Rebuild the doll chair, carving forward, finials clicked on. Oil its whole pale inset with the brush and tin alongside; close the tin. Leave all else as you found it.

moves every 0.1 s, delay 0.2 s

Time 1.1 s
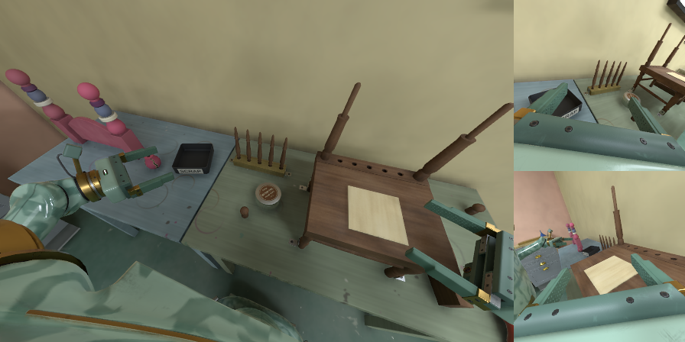C552 R569572276429507570571501571110e575609187 L436584324576517562564498423110e384582217 E521552

hold
R500497499e504495495 L500497499e496494500
R500491499e512486487 L500491499e490483500
R499484499501500500500e517475482 L500484499e486474501
R499478499e518469482 L500478499501500500500e485468501
R500473499e519466485 L499473499e484466502
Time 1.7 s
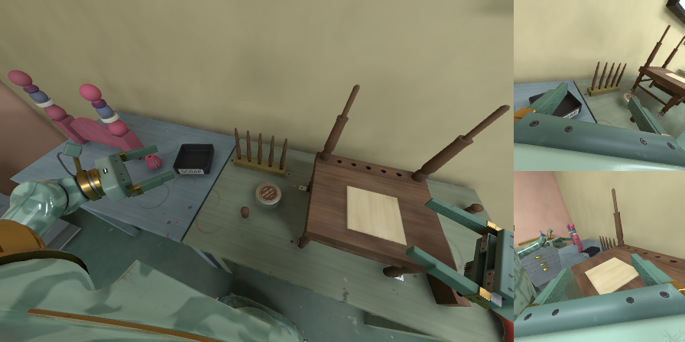C552 R570571277429507570571501571110e580606184 L437583325576517562563498423110e381579219 E521552

R500474499e516468489 L499474499e487469502
R500478499e511471491 L500478500e490473502
R500479499e509472492 L500479500e491475502
R500479500e509472493 L500479500e492475502
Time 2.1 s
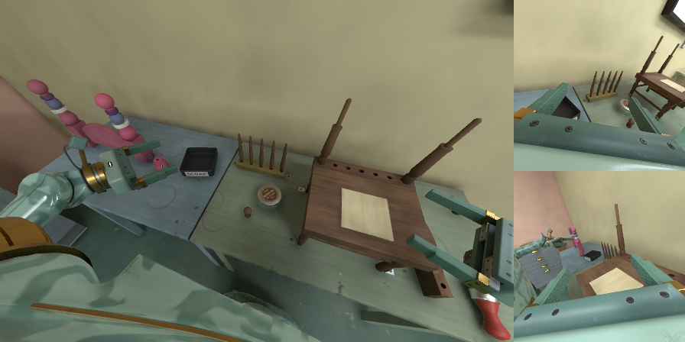C552 R571570281429506570570501571110e589602183 L438582329576516563563499423110e377575224 E521552

R500479500e508473494 L500480500e493476502
R500480500e508473494 L500480500e493476502
R500480500e508473494 L500480500e494476502
R500481500e508472494 L500480499e494477502
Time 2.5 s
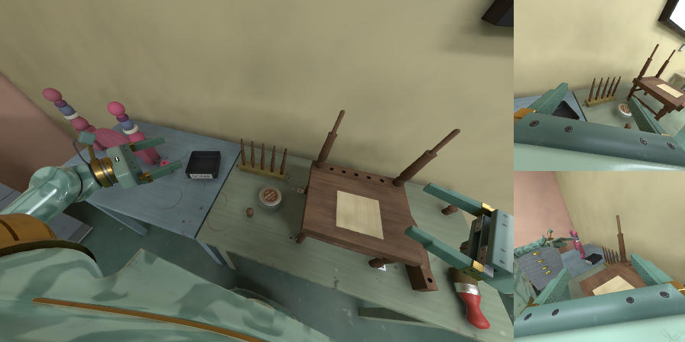C552 R573570285429506570571501571110e594600184 L440582333576516563564499423110e375574229 E521552

R500481500e509471493 L500481500499500500500e494477502
R501485500499500500500e508471493 L500485500e496479502
R501492500e507475493 L500491500e497484502
Re506486495 L500497500
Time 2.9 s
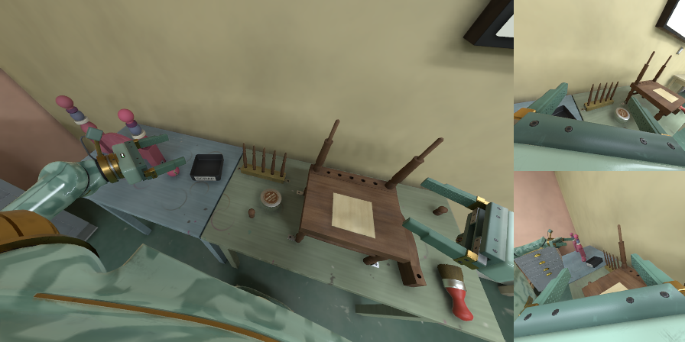C552 R574571288429507570571501571110e599596185 L441583336576517562564498423110e374573233 E521552

hold
hold
L500499500
hold
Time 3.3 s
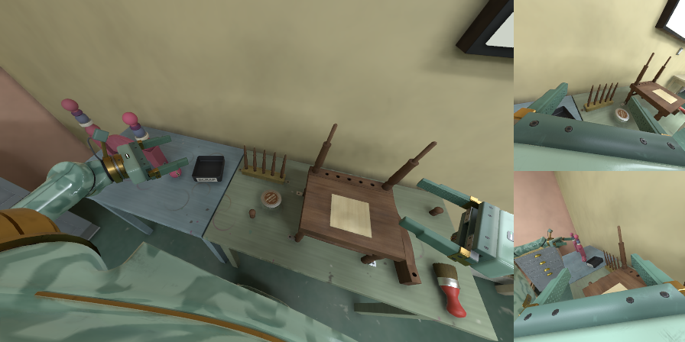C552 R574573289429507570571501571110e600595184 L441584337576517562564498423110e374573234 E521552

R500498500
R500496501501500501500
R500492503503501503500e501499501
R501486505505502504500e503498501
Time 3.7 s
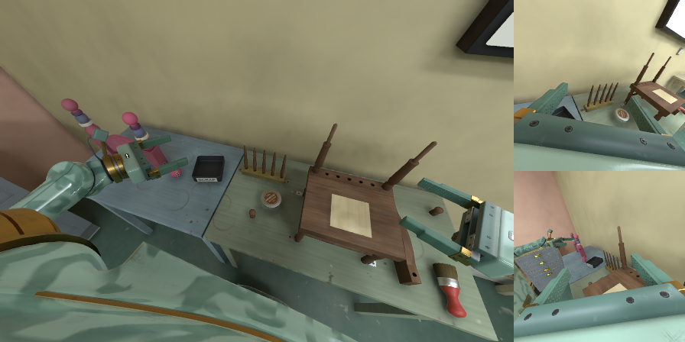C552 R574572289429506570571501571110e600595184 L441584337576517562564498423110e374573234 E521552

R502480507507503506500e503498503
R503474509508504509500e503499504
R506470511509505511500e504498505
R510467512510507513500e505498505
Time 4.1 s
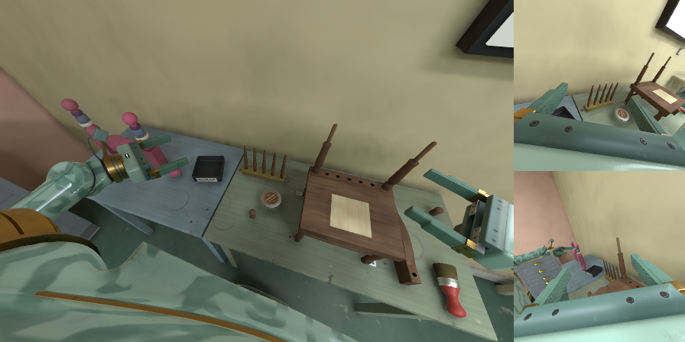C552 R575564292432493573573501568110e602594185 L441585337576517562564498423110e374573234 E521552

R514464513510509516500e505498506
R519464514508510518500e506498506
R524465516507512520500e506497507
R530470517504514522500e506497507
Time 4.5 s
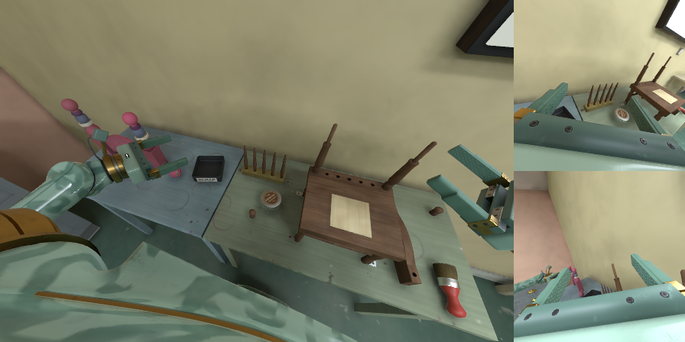C552 R581550298445470578580510560110e605593188 L441584337576517562564498423110e374573234 E521552

R535477519501515523500e506496508
R538486520497516524500e507496508
R540497522492516524500
R539510522487516524500e507495508
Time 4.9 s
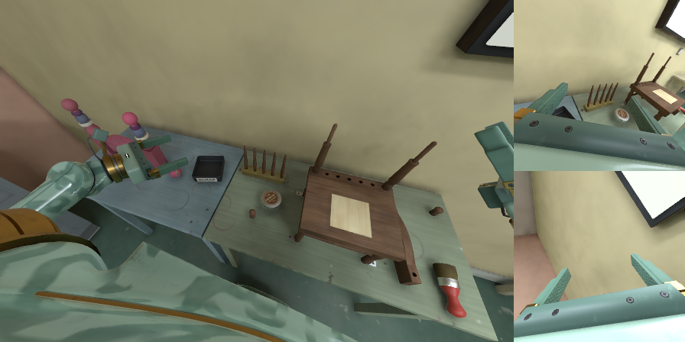C552 R595539306476455586583536542110e608591191 L441584337576517562564498423110e374573234 E521552

R536522521483516523500e507494508
R530535520478514521500e508493508
R524545516474512518500e508493508
R516554511470510515500e508492507
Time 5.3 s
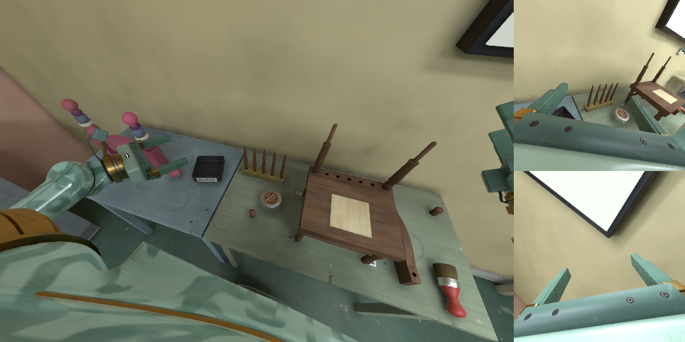C552 R610548315508474596572569512110e611588195 L441584337576517562564498423110e374573234 E521552

R511562503467509511500e509491506
R511567493464507506500e510489503
R512569483462505501500e510487500
R510567474461502498500e510486499
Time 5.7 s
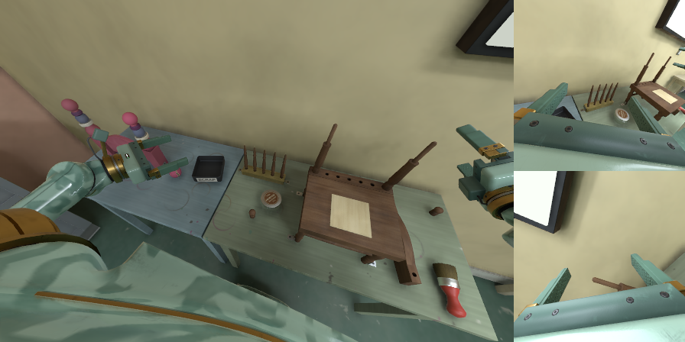C552 R617573317522522595558575469110e615585197 L441584337576517562564498423110e374573234 E521552

R508560467462500496500e510487499
R506551463464498496500e509488500
R504542461467496496500e508489500
R503534461470494497500e507490499
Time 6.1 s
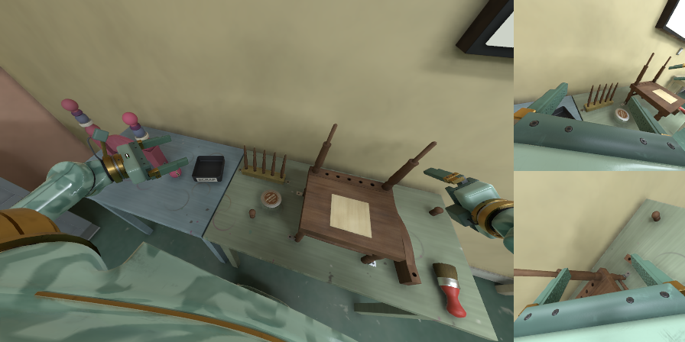C552 R620599304525567570561545435110e618579196 L441584337576517562564498423110e374573234 E521552

R503527463473494497500e506491500
R503520467477494497500e505492500
R503515471481494498500e504493500
R502510476484494499500e503495500
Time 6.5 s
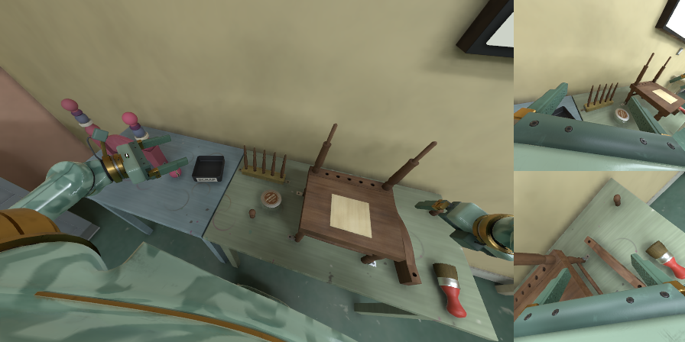C552 R621611288524588541568515428110e621575196 L441584337576517562564498423110e374573234 E521552

R502506482488496499500e502496501
R501504489492497499500e502497500
R501502494e501499500
hold
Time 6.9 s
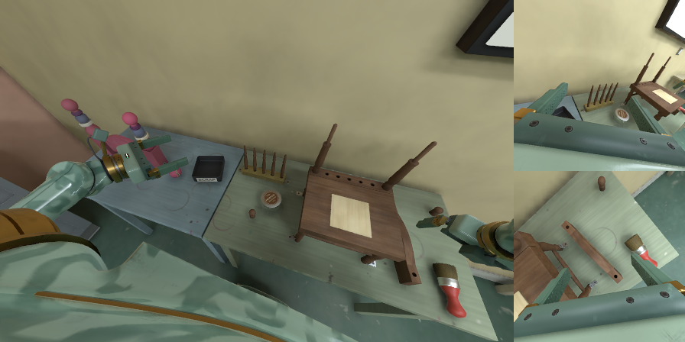C552 R622615280523594526573501432110e622574196 L441584337576517562564498423110e374573234 E521552

hold
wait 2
B500498500
B501491502
B502480504
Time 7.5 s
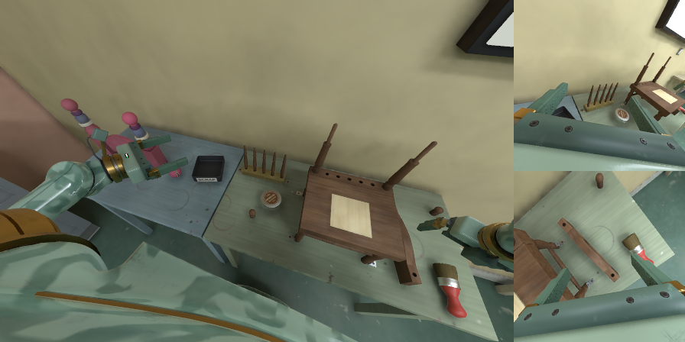C552 R622615280523594525573500432110e622573195 L441584337576517562564498423110e374573234 E521552

B503468506
B504458508
B504452510
B505448510
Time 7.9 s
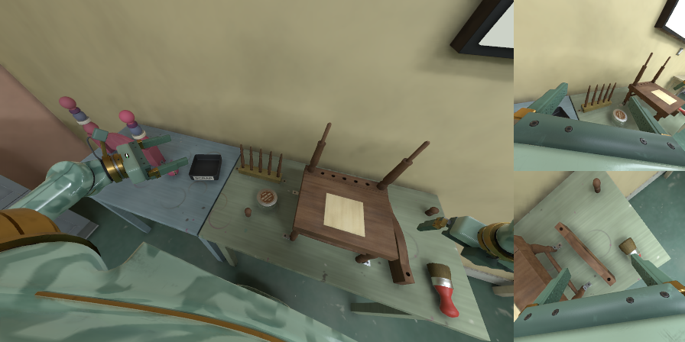C552 R622615280524594525573500432110e625573195 L441584337576516562563498423110e377573233 E521552

B505448510
B505451510
B504457509
R498499500 B503465507
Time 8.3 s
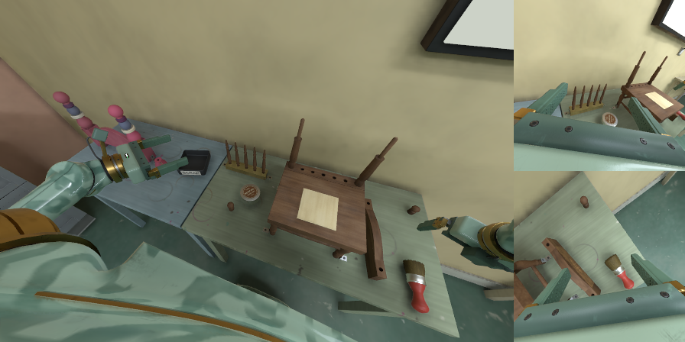C552 R622615280523594525573500432110e624573195 L441584337576517562564498423110e376573233 E521552

B502475504
B501488502
hold
hold
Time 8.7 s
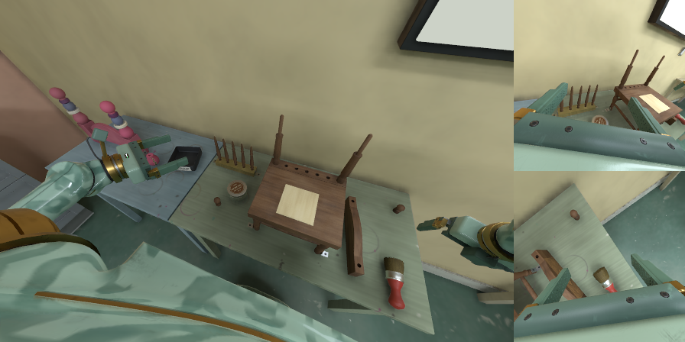C552 R622615280523594525573500432110e621574196 L441584337576517563564498423110e374573234 E521552

hold
hold
hold
hold
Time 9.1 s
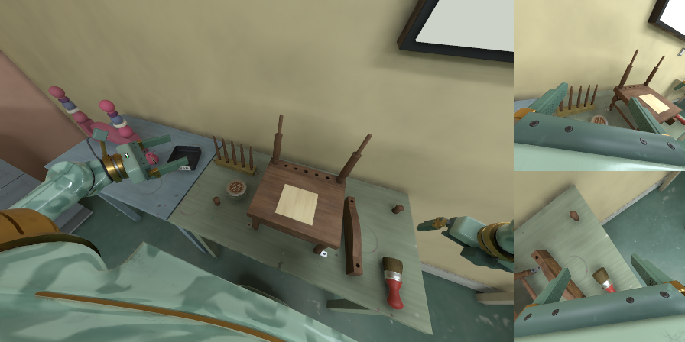C552 R622615280523594525573500432110e622574195 L441584337576517562564498423110e374573234 E521552

L501501501505502506460
L505502502511504512460
L509504504518506520460
L510505505523507526460
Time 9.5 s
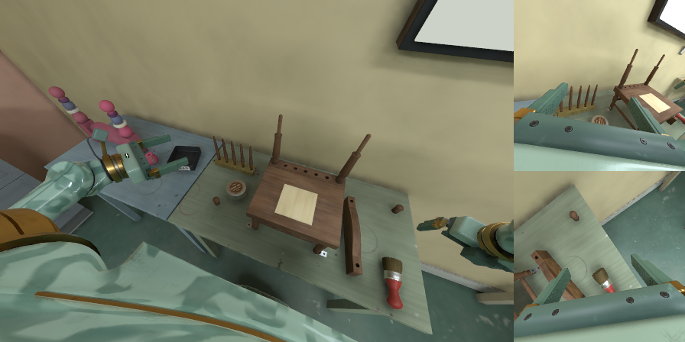C552 R622615280523594525573500432110e622574195 L442585337576518562562506422089e374574235 E521552

L511505506526508529460
L512505505527509531488
L512505506527510532500
L512505506527511531500
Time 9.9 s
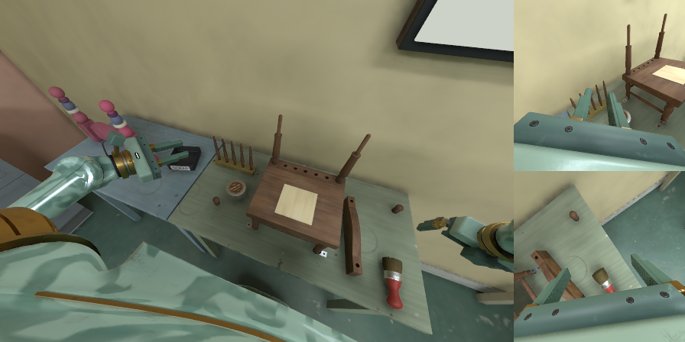C552 R622615280523594525573500432110e622574195 L446587340575526561542553426025e372573242 E521552

L511506506526512531500
L511505506526513531500
L512505506525515531500
L512505506524516531500
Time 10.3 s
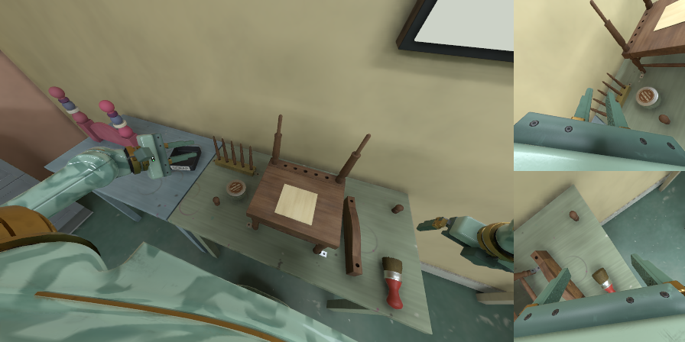C552 R622615280523594525573500432110e622574195 L451589342570536562497588452025e371571250 E521552

L512504505524516531500
L512504505524517530500
L512504505523518530500
L512505506523519530500
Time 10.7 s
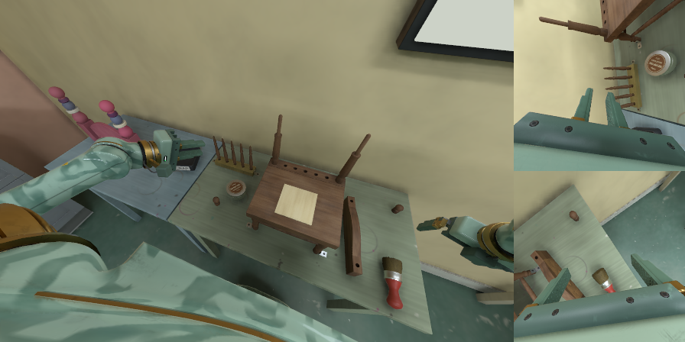C552 R622615280523594525573500432110e622574195 L457591345565545561449586491025e370567261 E521552

L512504506522520530500
L513505505521521530500
L513504505521522530500e506475535
L511504506520523530500e509494526
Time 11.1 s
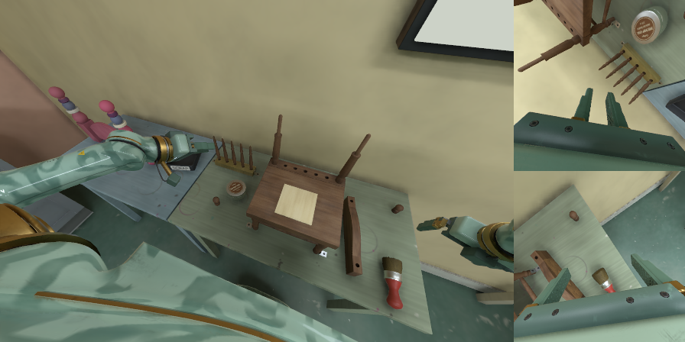C552 R622615280523594525573500432110e622574195 L462593348560554559421550535025e370556276 E521552

L511504505519524529500
L513504505519525529500
L513504505519525529500
L513504505518526528500
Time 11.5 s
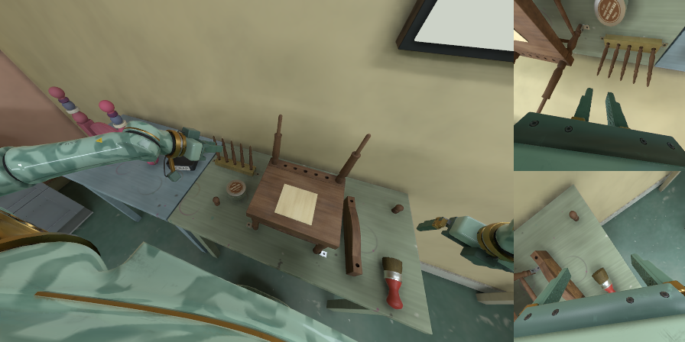C552 R622615280523594525573500432110e622574195 L467595351554562557428499569025e375558285 E521552

L512504505517527528500
L511504506517528528500
L511505506516528528500
L511505506515529528500
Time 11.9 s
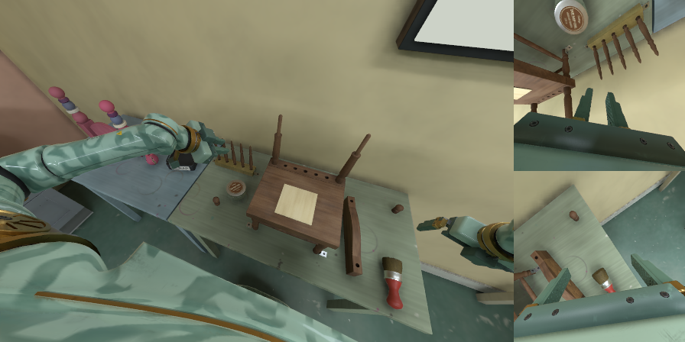C552 R622615280523594525573500432110e622574195 L472597353547569555468456584025e382564292 E521552

L511505506515530528500
L511505506514530527500
L511505505513531527500
L511505505512531526500
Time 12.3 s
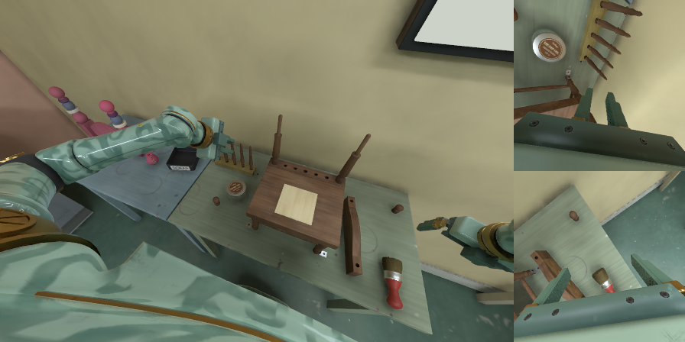C552 R622615280523594525573500432110e622574195 L477600356539576552527437573025e390567300 E521552

L510506506511532526500
L510506506510533525500
L509506506509534525500
L509507506509534525500
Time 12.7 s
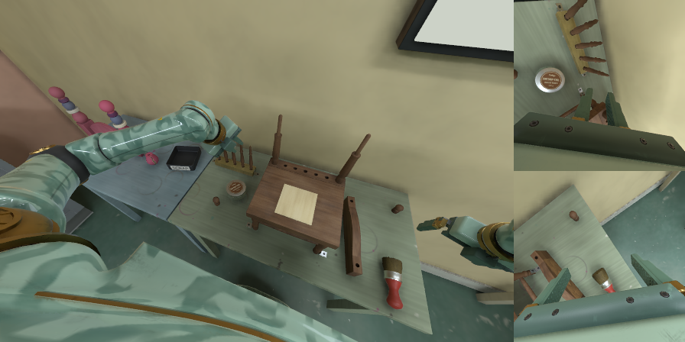C552 R622615280523594525573500432110e622574195 L481602359531582548577449538025e398568307 E521552

L509507506508534524500
L509507506507533523500
L508509506506528520500
L507510507505521515500
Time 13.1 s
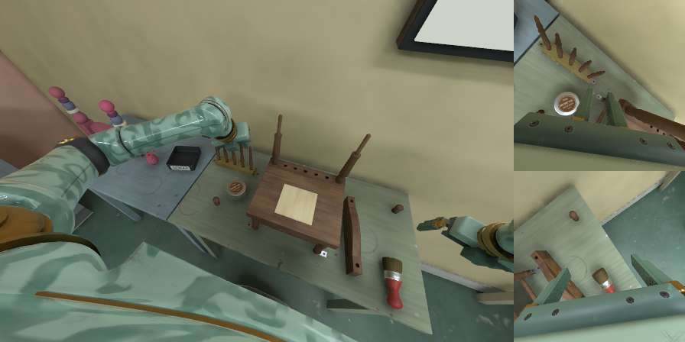C552 R622615280523594525573500432110e622574195 L485605361523587544597480488025e406567313 E521552

L505512507503512508500
L503513507501505503500
L501509504
hold
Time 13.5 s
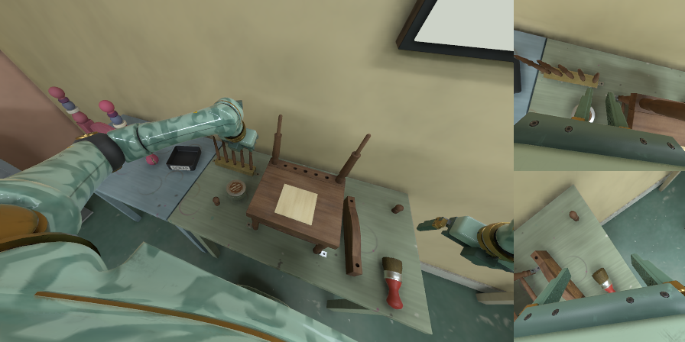C552 R622615280523594525573500432110e622574195 L488610364518588543593500462025e411569314 E521552

hold
hold
hold
L500506506
L501513511501499500500
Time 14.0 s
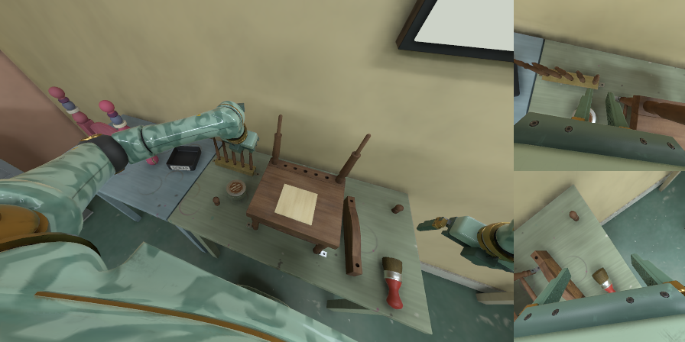C552 R622615280523594525573500432110e622574195 L488612365518588543593500462025e411569314 E521552

L502518514
L502519514501499500500
L503519513
L503519511501500500500
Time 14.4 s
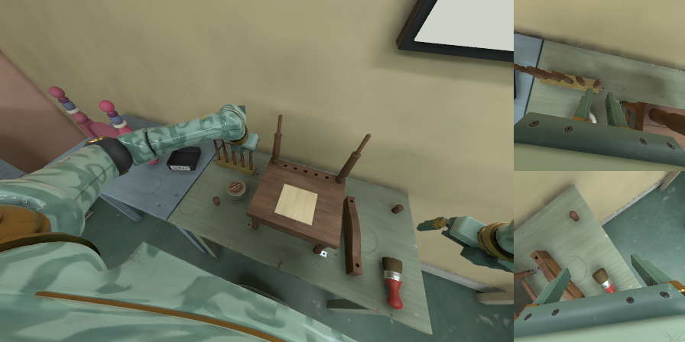C552 R622615280523594525573500432110e622574195 L489618370517588544593500463025e415572314 E521552

L503518509501500500500
L503515508
L502508504
hold
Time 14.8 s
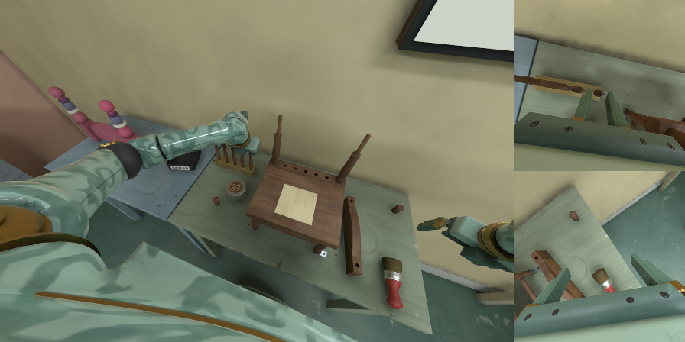C552 R622615280523594525573500432110e622574195 L490626375517588545593501463025e418575314 E521552

hold
hold
L500500500500500500475
hold
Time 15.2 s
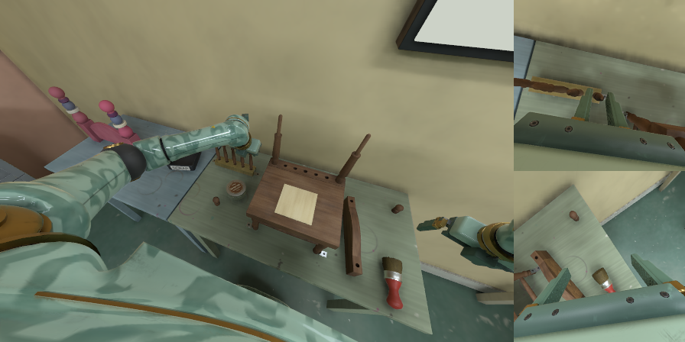C552 R622615280523594525573500432110e622574195 L490627375517588545593501463025e419575314 E521552

hold
hold
hold
hold
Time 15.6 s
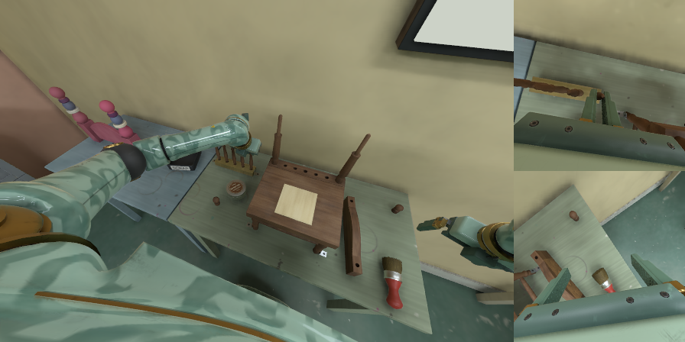C552 R622615280523594525573500432110e622574196 L490627376517587545593501463011e419575314 E521552

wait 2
L499492500
L500481500500500500500
L500470499e498492504
L501465497
L502456494
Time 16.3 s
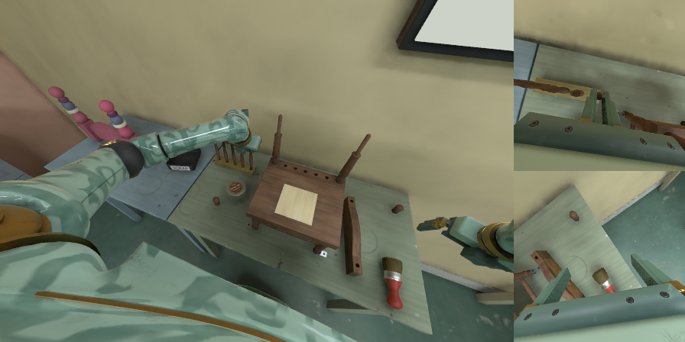C552 R622615280523594525573500432110e622573195 L490620375517587545593501463011e418573315 E521552

L503450492
L504447489
L505447487
L508451480500502501500
